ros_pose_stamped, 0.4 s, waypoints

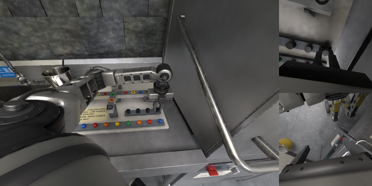R 210 -280 297, 0 0 -100, 0 100 0, 110. L 429 201 44, 0 0 -100, 70 -72 0, 21. Base. Head 40 38. Camera 106 56 418, 60 51 -62, 64 -77 0
right_pose: {position: {x: 0.2100, y: -0.2801, z: 0.2973}, orientation: {x: 0.000, y: 1.000, z: 0.000, w: 0.000}}
right_gripper: {position: 0.1100}
left_pose: {position: {x: 0.4289, y: 0.2008, z: 0.0441}, orientation: {x: 0.926, y: 0.377, z: 0.001, w: 0.001}}
left_gripper: {position: 0.0209}
base: {forward: 0.0000, left: 0.0000, turn_left: 0.000}
head: {pan: 0.699, tilt: 0.665}

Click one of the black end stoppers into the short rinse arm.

right_pose: {position: {x: 0.2099, y: -0.2797, z: 0.2972}, orientation: {x: 0.000, y: 1.000, z: 0.000, w: 0.000}}
left_pose: {position: {x: 0.4292, y: 0.2036, z: 0.0712}, orientation: {x: 0.926, y: 0.377, z: 0.001, w: 0.001}}
left_gripper: {position: 0.0001}
head: {pan: 0.697, tilt: 0.664}
